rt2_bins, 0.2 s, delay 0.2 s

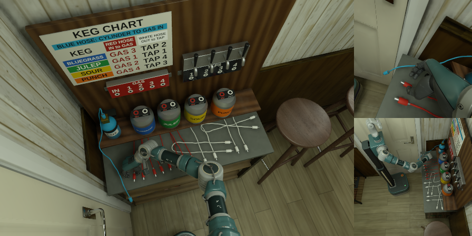R 556 -23 810, -24 10 -97, 39 92 0, 27, tips 15 26 124, 24 67 125, 6 67 125, -10 40 66, -22 39 59. Base. Camera 215 -93 2057, 37 -21 -91, -49 -87 0

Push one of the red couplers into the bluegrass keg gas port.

0 128 128 117 126 124 128 184 128 128 128 128 128 128 128 128 128 128 128 128 128 128 128 128 128 128
